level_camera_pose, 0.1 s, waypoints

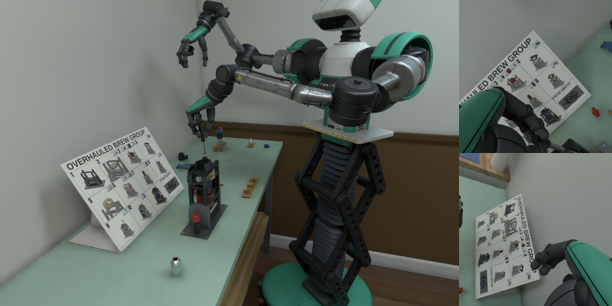R -131 45 1108, 1 100 0, -79 1 -61, 70, tips 15 4 124, 24 89 125, 7 89 125, -10 40 66, -22 39 59. L -89 252 875, -1 100 4, 88 3 -47, 1, tips 15 -39 124, 24 -52 124, 6 -57 126, -11 -43 56, -22 -42 51. Base. Camera 551, -1 35 94, 100 2 0
R467511527501600500421501439070t500500500i500500500m500500500r500500500l500500500 L478563469499600504588503453001t500500500i500500500m500500500r500500500l500500500 B500500500

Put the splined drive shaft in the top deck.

R467511527500600500420500440070r500500499 L479565469496600501589504455000t499491497i499502499m500509496r501501500l501501500
